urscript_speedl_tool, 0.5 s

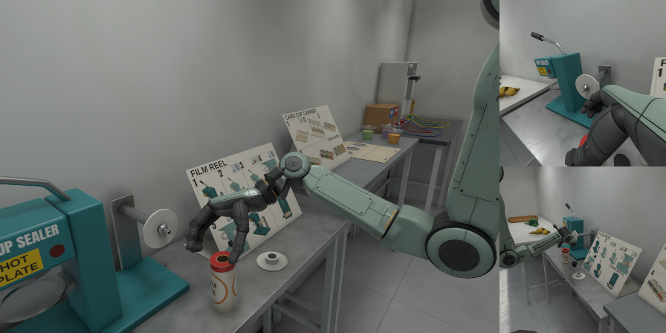R -85 373 549, -31 72 -62, -92 -6 40, 82, tips 20 6 149, 27 107 150, 5 107 150, -16 107 145. Base. Camera 1297, 0 32 95, 100 1 0

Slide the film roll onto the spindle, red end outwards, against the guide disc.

speedl(in_tool([-0.140, -0.008, -0.073, 0.05, -0.07, 0.03]), a=5)
rq_move(72)
set_thumb([0.000, 0.000, 0.000])
set_index([0.000, 0.000, 0.000])
set_middle([0.000, 0.000, 0.000])
set_ring([0.000, 0.000, 0.000])
set_base([0.000, 0.000, 0.000])
